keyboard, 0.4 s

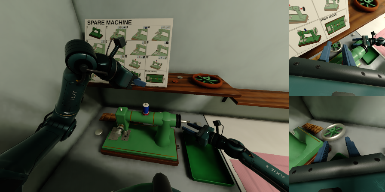R 251 472 362, -64 24 73, 77 9 64, 46. L -18 175 349, 61 57 55, 61 10 -79, 30. Base. Head 8 35. Camera 1347, 0 57 82, 100 0 0

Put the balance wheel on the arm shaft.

R> a32 f6 w37 k4 q12 l10
